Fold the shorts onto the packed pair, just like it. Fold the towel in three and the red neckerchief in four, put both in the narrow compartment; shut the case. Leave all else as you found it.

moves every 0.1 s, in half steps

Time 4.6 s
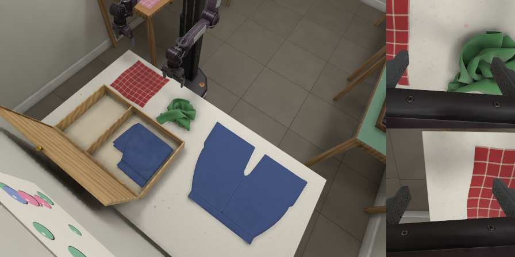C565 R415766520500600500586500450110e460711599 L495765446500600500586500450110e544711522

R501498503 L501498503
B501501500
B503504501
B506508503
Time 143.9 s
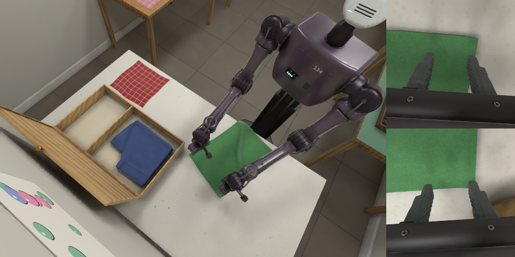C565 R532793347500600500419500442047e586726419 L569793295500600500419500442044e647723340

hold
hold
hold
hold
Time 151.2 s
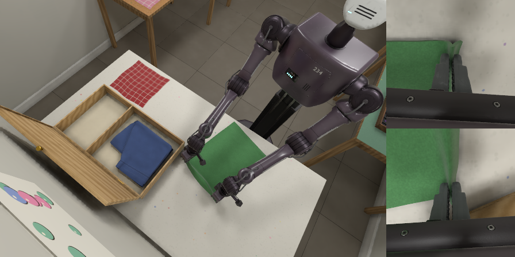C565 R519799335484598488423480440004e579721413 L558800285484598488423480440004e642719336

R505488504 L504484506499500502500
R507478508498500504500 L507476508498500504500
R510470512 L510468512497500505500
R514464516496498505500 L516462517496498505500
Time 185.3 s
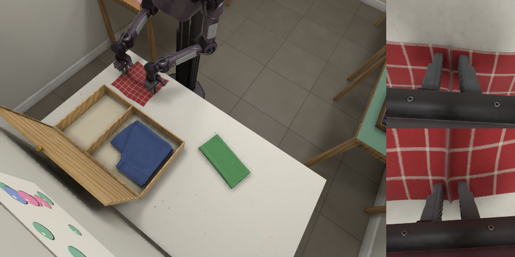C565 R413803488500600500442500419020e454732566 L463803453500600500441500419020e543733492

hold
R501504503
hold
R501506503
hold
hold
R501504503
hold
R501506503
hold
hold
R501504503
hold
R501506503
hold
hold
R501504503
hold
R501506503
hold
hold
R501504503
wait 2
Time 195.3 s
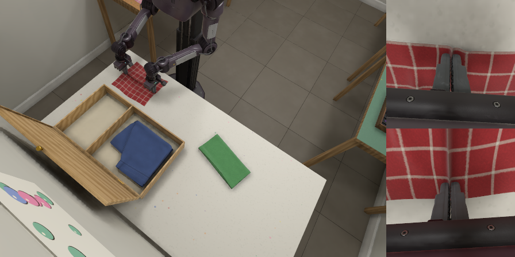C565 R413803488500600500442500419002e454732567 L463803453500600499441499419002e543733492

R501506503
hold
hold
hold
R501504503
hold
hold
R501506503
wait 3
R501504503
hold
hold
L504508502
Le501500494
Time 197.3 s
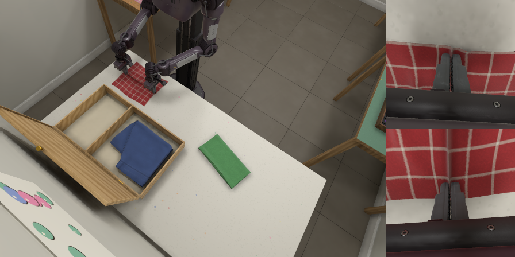C565 R413803488500600500442500419002e454732567 L463803453500600499441499419002e544733488

Le495500479
Le494500475
Le494498472
Le492496467
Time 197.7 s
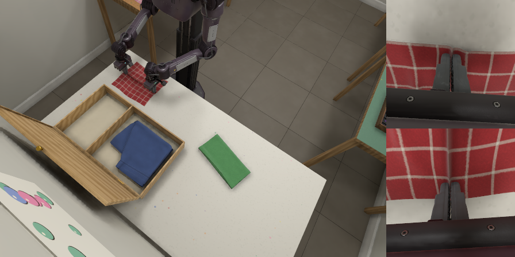C565 R413803488500600500442500419002e454732567 L463803453500600499441499419002e543733483

Le492496462
Le491494460
Le493492456
L501506503e493488450
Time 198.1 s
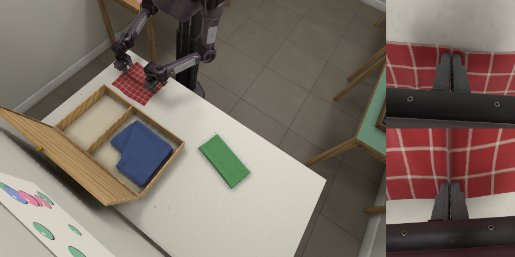C565 R413803488500600500442500419002e454732567 L463803453500600499441499419002e541732475

Le494486444
Le494482439
Le495480437
Le495476437
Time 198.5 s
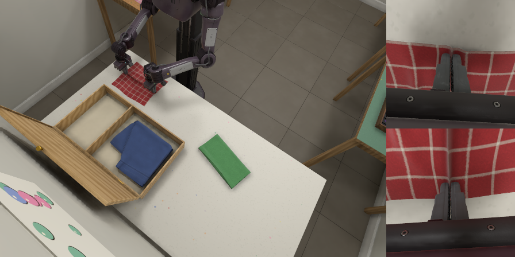C565 R413803488500600500442500419002e454732567 L463803453500600499441499419002e539728463

Le495472437
Le492468438
R501502503 L504504502e492472449
R501494503 L504496502503498499500e495480469
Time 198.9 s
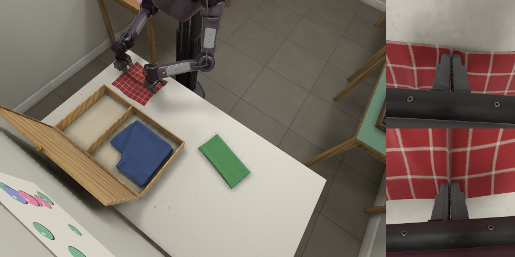C565 R413803488500600500442500419002e454732567 L463803453500600500441500419002e538722450

R501480503 L504482500e497490483
R502462501500498500500 L502462501500498500500e498490486
R502448501 L504448502499498502500e494484477
R501438498499498502500 L500436500498498504500e488458447
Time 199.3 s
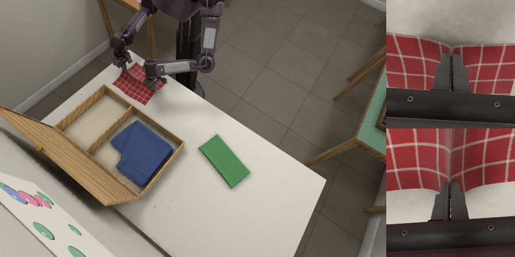C565 R413794487500600499443499418002e454732568 L463794453499600500443499418002e537719446

R500434496496498503500 L501432498496498503500e479430421
R500432491496498503500 L504432497497496501500e476418417
R501436485496494503500 L511436496496492500500e483422431
R499438475494488504500 L516438495494488504500e493428447
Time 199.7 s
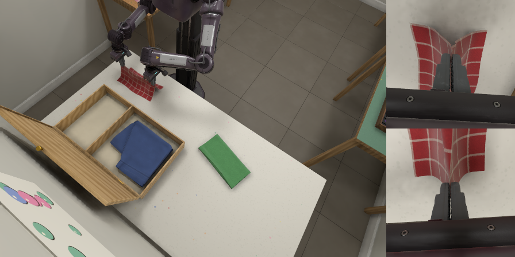C565 R413779484497600496446495416002e451732569 L464779451497600496447495416002e534703430

R500444464491482505500 L519444494494484504500e499434457
R502452454491478505500 L523452494492480503500e499442466
R504462446491476505500 L526462493491476505500e502450474
R505476440491474505500 L527476491491474505500e507462481
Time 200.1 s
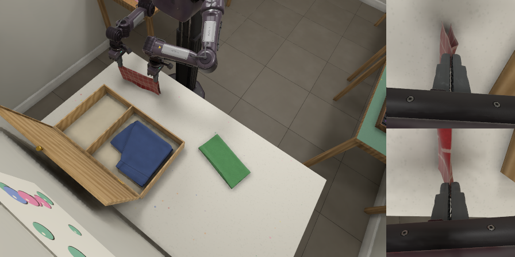C565 R413769473495599489462488409002e449733563 L469769450495599489462487408002e534690422

R509486436491474505500 L529486490492474503500e508472488
R512494435492474503500 L530494488493474501500e507474490
R514496436493474501500 L530496488493474501500e503474490
R516496436493474501500 L528498489493474501500e501474489
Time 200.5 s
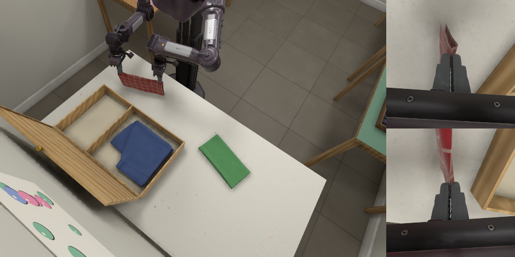C565 R416768458496598483481482403002e448733553 L476768447496598482481481404002e536684419

R517498435491474500500 L525498490494474499500e496474489
R516498436491474500500 L521498490494474499500e494476490
R514500440493476501500 L517500493494476499500e486478493
R510504447493478501500 L512504495494478499500e478478494
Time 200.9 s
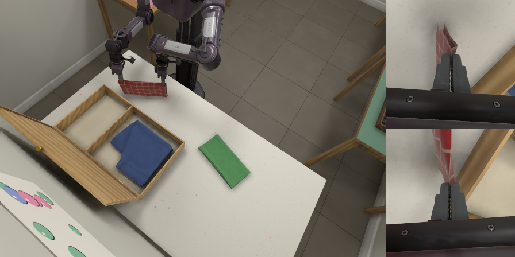C565 R419768445500598478498478403002e448732542 L480768444500597478498478403002e534678417

R506508461494482499500 L506508496496484500500e477480497
R503510477496490500500 L503510499496490500500e480488499
R501506489497494501500 L499508502498494499500e487496500
R500504500 Le494498499
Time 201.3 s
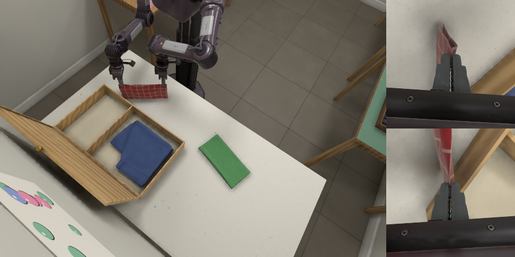C565 R419770439502597475507475403002e449730537 L480771443502597475507475403002e530675417

hold
hold
hold
hold
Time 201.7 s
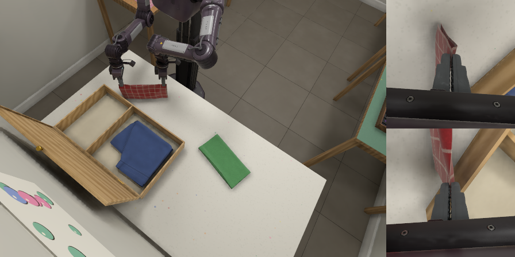C565 R419770439502597475507475404002e449731537 L481770443502597475507475403002e530675417

hold
R498498504 L500500504
hold
R498498504 L499500502
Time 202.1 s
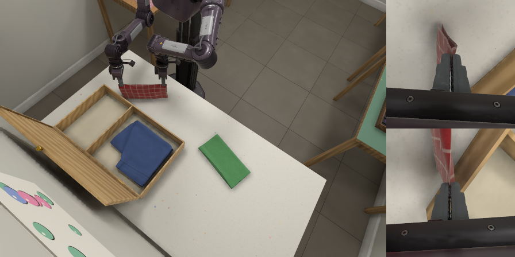C565 R419770439502597475507475404002e449731537 L480771443502597475507475403002e530676417

hold
hold
hold
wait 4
R499502506 L501500507497500501500
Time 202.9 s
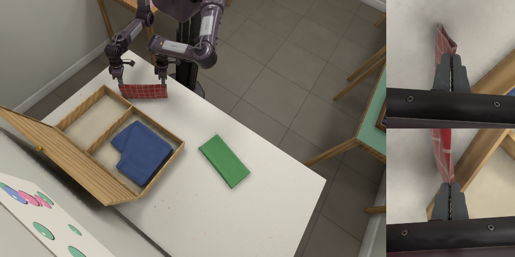C565 R419770439502597475507475404002e449731537 L480771443502597475507475403002e530676417

R501506512 L500504513e482492500
R501512521498500499500 L498510521e467488504
R498518526496500500500 L496514527497498501500e460490505
R498522532496500500500 L498520532496498500500e452496507
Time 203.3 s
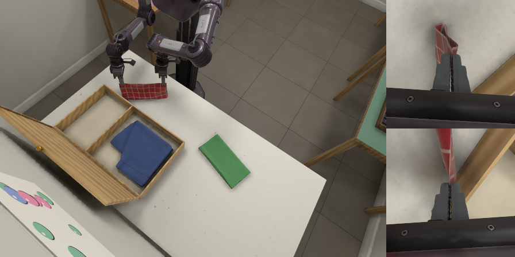C565 R419774443502596473507473404002e451731541 L480774448502596473508473404002e523674418

R498524535496500500500 L498524537496500500500e444500515
R499528538496500500500 L498526537494500499500e440504517
R498528535494500499500 L497528534494500499500e446516523
R498530535494500499500 L498530535494500499500e456528525
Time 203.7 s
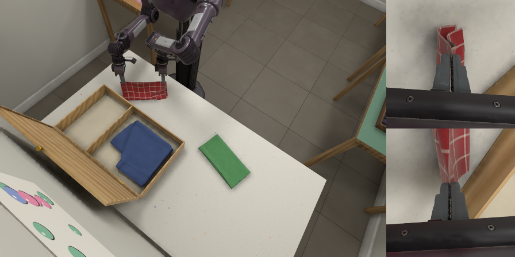C565 R418779450502595470507470405002e455732549 L479779455502595470508469405002e511676422

R499528533493500501500 L499528533493500501500e459530529
R499530533491500500500 L498528532493500501500e463534531
R499530533492500498500 L499530533492500498500
R498528532492500498500 L498528535492500498500
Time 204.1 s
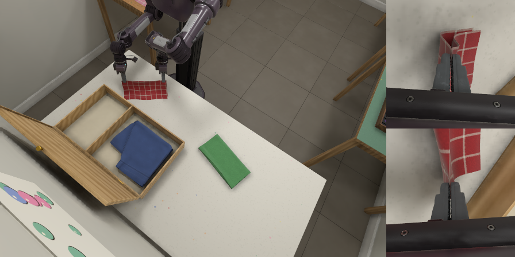C565 R418787458503593464507464407002e462732555 L479787463503593464507463407002e502684429

R498528532491500500500e513496524 L498528535493500501500e456524543
R498530535493500501500e506496528 L498528535493500501500e450514547
R498530537493500501500e507496526 L497528534491500500500e458522549
R500528536492500498500e506498525 L498528535492500498500e470532548
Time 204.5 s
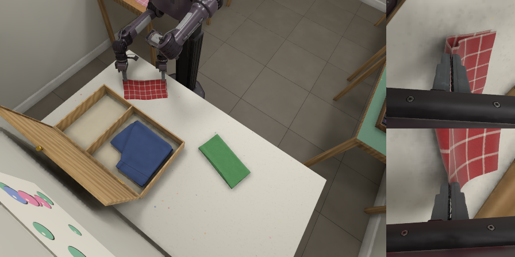C565 R417794466503591458507458409002e465731561 L478794470503591458507458410002e492689440

R501526534492500498500e505498521 L501526534494500499500
R499524529492500498500 L501524530494500499500
R499520524494500499500 L498522526494500499500
R500514518496500500500 L499514520496500500500
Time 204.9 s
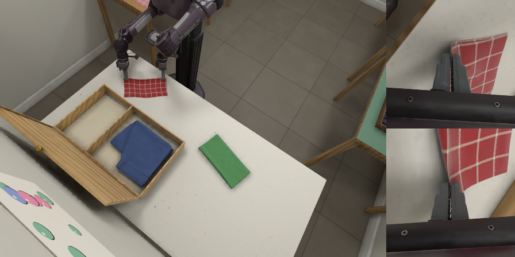C565 R417799472504589454506454412002e467730565 L477799476504589454507454412002e488696449

R501508512497500501500 L501508512497500501500
Le493498510
hold
hold
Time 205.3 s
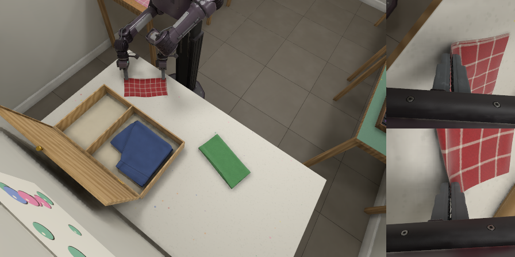C565 R417800473504588453506453412002e468729566 L477800477504588453507453412002e486697452

R502500501
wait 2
R503498499 L504500500
R504498500
hold
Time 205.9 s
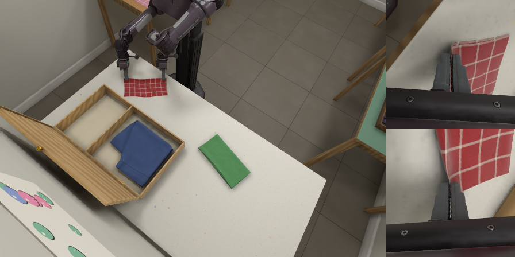C565 R417800472504588453506453412002e468729566 L478800477504588453507453412002e487697452

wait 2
R502498501500500500510 L502498501500500500504
R501498503502500501500 L503498504502500501509
R501498507506500501500 L502498505506502501500
R502498510508500502519 L501498507509502500521
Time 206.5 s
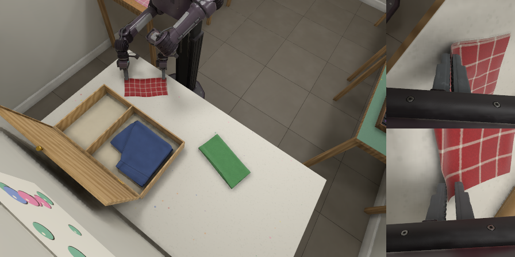C565 R417800473504589454507454411011e467729567 L478800478503589454507454411002e487696450

R500498509511500501500 L502498510511500501500
R502496510513500502511 L501498512513500502521
R500494509513500502500 L503498508513500500500
R500496509513500502506 L503496508513500500506
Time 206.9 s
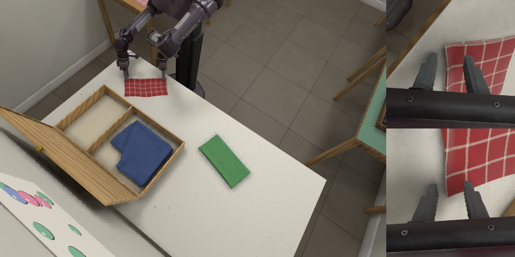C565 R417799475503593463507463407034e465730568 L478799480503593463507463407034e490694446

R501494507513500502500 L501492507513500502500
R502488505515500501500 L501490507513500502500
R500480504515500501500 L502482505513500502500
R502474501513498502500 L502474501515500501500
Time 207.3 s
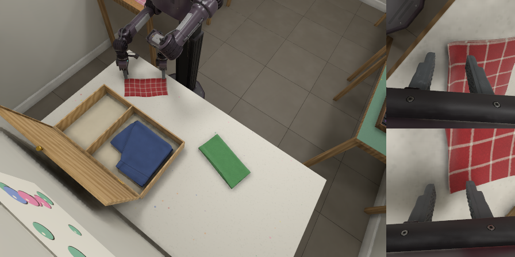C565 R416797476502596474507474404040e461731567 L478797481502596473507473404040e493691440

R503468495513500502500 L502468496515500501500
R503464490513500502500 L503464490513500502500
R503464486511500501500 L503464486511500501500
R503466484509500500500 L503466484509500500500
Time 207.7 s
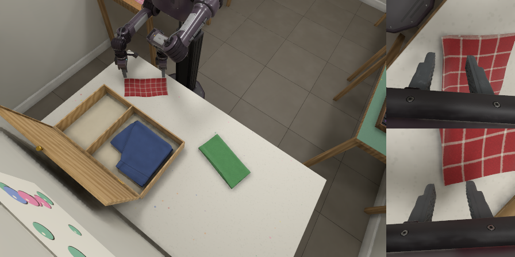C565 R417790474501598482508482402040e457732564 L478789479501598483507483402040e499684431

R503474486506500501500 L502474487506500501500e518472478
R502482492504500500500 L504484493e509480487
L502492496
R502498501
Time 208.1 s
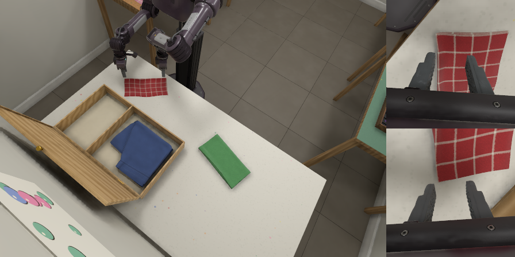C565 R417785472501599486508486401040e455732561 L478785477501599486507486401040e502680428

L502500501
hold
L502500501
R502500501
Re495490497 L502502501e502494501
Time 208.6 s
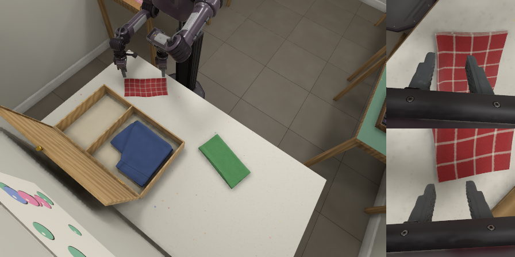C565 R417786472501599486508486401040e455732561 L478786477501599485507485401040e502680428

Re491480500 Le501490503
Re491474500 Le503486504
Re491470500 Le502486505
Re489466499 Le502482505
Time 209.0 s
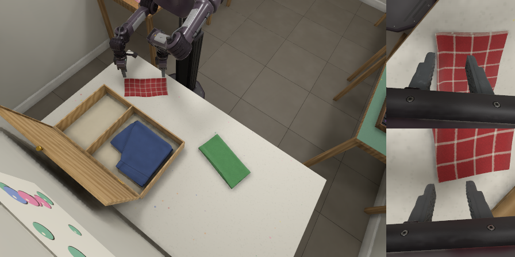C565 R417786472501599486508486401040e454727562 L478786476501599485507485401040e502677429

Re487464498 Le501480507
Re487462498 Le501480507
Re488462496 Le503480508
Re491466496 L501498503e501482507
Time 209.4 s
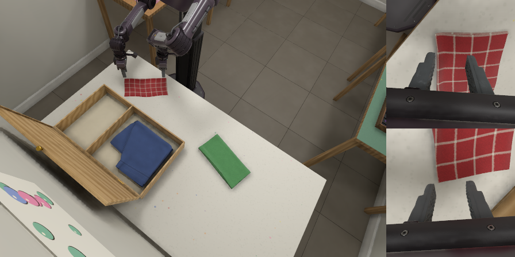C565 R417786472501599486508486401040e451718562 L478786477501599485507485401040e502673431

Re491470496 Le501484507
Re493476496 L502498501e502486505
R502496501 Le501488503
hold
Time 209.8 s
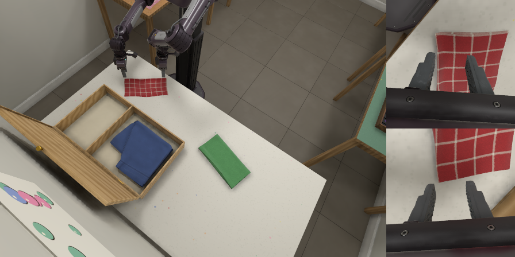C565 R417786472501599486508486401040e450713561 L478786477501599485507485401040e502670433

hold
hold
hold
hold
Le513506497
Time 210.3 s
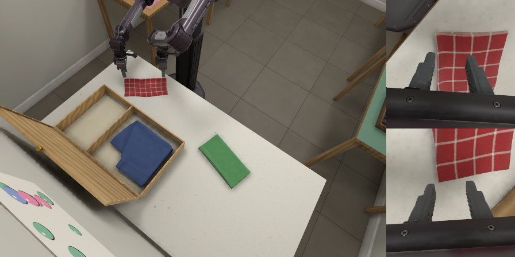C565 R417786472501599486508486401040e450712561 L478786477501599485507485401040e502670433

L501498503e546532493
Le572552495
Le578556500
R502498501 Le575554510
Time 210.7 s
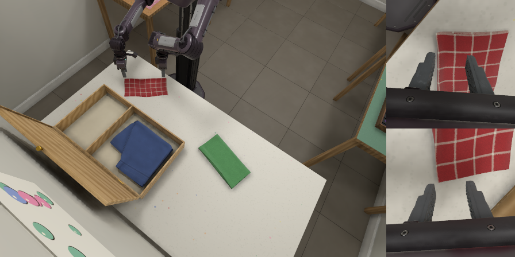C565 R417786472501599486508486401040e450712561 L478786477501599486507486401040e515680432

L502500501500500500500e575554519
Le572550526
Le566548533
Le564544538
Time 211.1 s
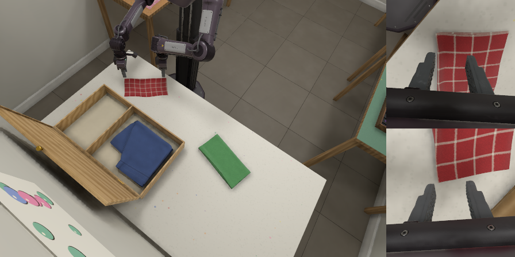C565 R417786472501599486508486401040e450712561 L478786477501599486507486401040e531692438

Le559542543
Le556538545
Le554532549
Le550528552
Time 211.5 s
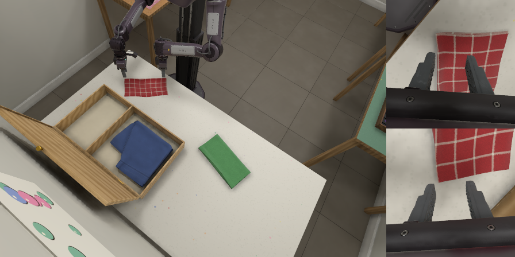C565 R417786472501599486508486401040e450712561 L478786477501599486507486401040e544700449

Le547524550
Le542518545
L500498500e539514544
Le536510540
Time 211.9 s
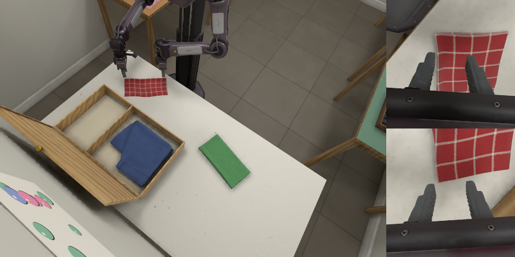C565 R417786472501599486508486401040e450712561 L478786476501599486507486401040e553705460

Le532506536
Le527504531
Le524504528
Le523502527
